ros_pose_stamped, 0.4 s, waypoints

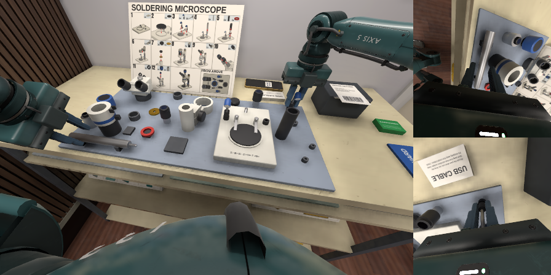R 600 -189 889, 0 0 -100, -1 -100 0, 16. L 318 356 923, 42 0 -91, 91 -1 42, 30. Base. Head 10 46. Camera 109 14 1185, 68 12 -72, 17 -99 0
right_pose: {position: {x: 0.5999, y: -0.1891, z: 0.8889}, orientation: {x: 1.000, y: -0.004, z: 0.002, w: 0.000}}
right_gripper: {position: 0.0157}
left_pose: {position: {x: 0.3176, y: 0.3555, z: 0.9227}, orientation: {x: 0.695, y: 0.686, z: 0.153, w: 0.152}}
left_gripper: {position: 0.0298}
base: {forward: 0.0000, left: 0.0000, turn_left: 0.000}
head: {pan: 0.173, tilt: 0.802}

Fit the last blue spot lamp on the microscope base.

right_pose: {position: {x: 0.5998, y: -0.1891, z: 0.8928}, orientation: {x: 1.000, y: -0.004, z: 0.001, w: 0.000}}
right_gripper: {position: 0.0000}
base: {forward: -0.0001, left: 0.0000, turn_left: 0.000}
head: {pan: 0.171, tilt: 0.801}
